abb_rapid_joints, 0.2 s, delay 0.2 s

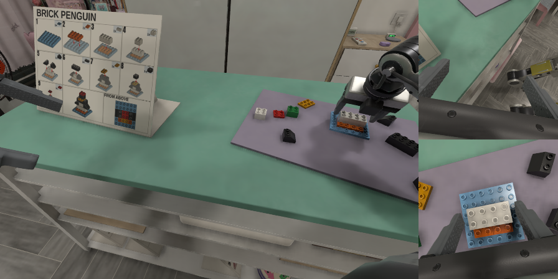R joints -28 71 43 110 -128 90 53, 366 -579 51, 32 -40 -86, -77 -64 1, 76. L joints 61 41 -32 104 -69 90 -41, 413 100 181, -8 -78 -62, -99 16 -7, 110. Torso joints 275. Base. Camera 117 -34 355, 68 -30 -67, -40 -92 0
T_ROB_R: MoveAbsJ [-28.4,70.9,42.9,109.5,-127.6,89.8,52.9], vmax, fine, tool0;
T_ROB_R: g_MoveTo 76.2;
T_ROB_L: MoveAbsJ [60.8,41.4,-32.3,104.3,-69.1,90.2,-41.2], vmax, fine, tool0;
T_ROB_L: g_MoveTo 110.0;
Set_torso [274.8];
Set_base [0.0,0.0,0.0];

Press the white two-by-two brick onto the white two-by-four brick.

T_ROB_R: MoveAbsJ [-28.1,71.3,43.5,109.5,-127.0,90.5,52.4], vmax, fine, tool0;
T_ROB_R: g_MoveTo 77.3;
